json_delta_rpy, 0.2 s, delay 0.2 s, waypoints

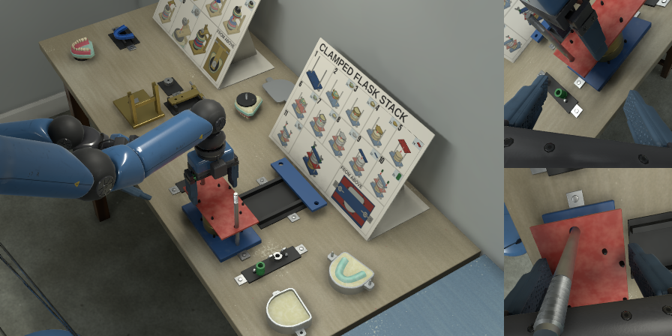R 586 40 910, 0 0 -100, 99 15 0, 94. L 463 90 958, 73 -24 -64, -64 -59 -50, 94. Base. Camera 236 -1084 2174, 26 65 -71, 92 -38 -1

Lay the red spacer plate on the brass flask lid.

{"right": {"position": {"x": 0.5, "y": -6.8, "z": 23.6}, "rotation": {"roll": 0.1, "pitch": -0.3, "yaw": 0.0}}, "left": {"position": {"x": 0.0, "y": 0.0, "z": 0.1}, "rotation": {"roll": 0.0, "pitch": 0.4, "yaw": 0.1}}, "base": {"forward": -0.3, "left": -0.1, "turn_left": 0.0}}
